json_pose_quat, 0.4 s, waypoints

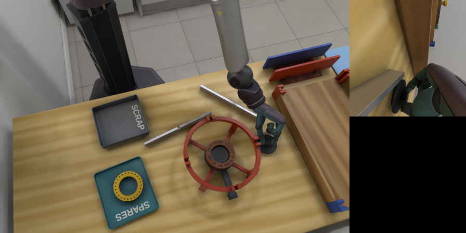R 756 163 23, 59 -50 -64, 64 77 0, 5, tips 15 35 124, 16 64 125, 7 45 63, -10 42 56, -22 42 51. Camera 783 -243 807, -33 25 -91, 61 79 0
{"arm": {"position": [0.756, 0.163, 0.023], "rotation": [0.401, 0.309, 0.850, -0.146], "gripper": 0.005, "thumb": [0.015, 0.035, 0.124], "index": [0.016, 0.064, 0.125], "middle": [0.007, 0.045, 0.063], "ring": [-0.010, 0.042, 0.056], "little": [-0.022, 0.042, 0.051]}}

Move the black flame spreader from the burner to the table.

{"arm": {"position": [0.756, 0.163, 0.025], "rotation": [0.386, 0.311, 0.857, -0.142], "gripper": 0.012, "thumb": [0.015, 0.030, 0.124], "index": [0.016, 0.070, 0.125], "ring": [-0.010, 0.041, 0.056], "little": [-0.021, 0.042, 0.051]}}
